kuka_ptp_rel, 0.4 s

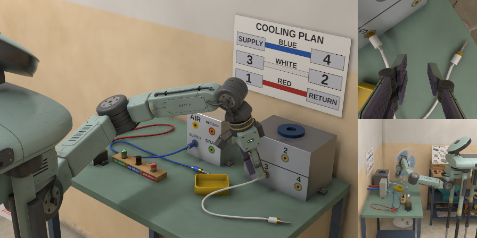R joints -11 100 71 90 -90 -93 -41, 712 -354 112, 23 -23 -94, -64 -77 3, 30. Torso joints 581. Base. Camera -545 -1005 917, 73 54 -42, 59 -81 0

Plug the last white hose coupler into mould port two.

PTP_REL {A1 0.53, A2 -4.18, A3 -1.26, A4 6.18, A5 -0.53, A6 4.39, A7 16.87}
